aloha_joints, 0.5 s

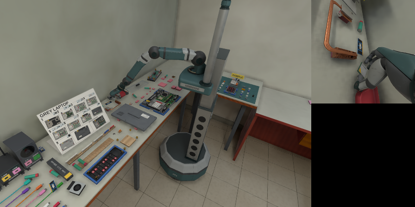R joints -22 80 66 -6 -25, 700 261 797, 18 -20 -96, 75 67 0, 27, tips 16 18 107, 16 76 107, 6 44 74. Torso joints 771. Base. Camera -194 1321 1737, 33 -74 -58, -90 -44 5
[-0.388, 1.404, 1.145, -0.103, -0.433, 0.28, 0.016, 0.018, 0.107, 0.016, 0.076, 0.107, 0.006, 0.044, 0.074, 0.771, 0.000, 0.000, 0.000]

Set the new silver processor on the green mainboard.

[-0.387, 1.409, 1.139, -0.099, -0.435, 0.20, 0.017, 0.021, 0.107, 0.017, 0.070, 0.108, 0.006, 0.044, 0.074, 0.771, 0.000, 0.000, 0.000]
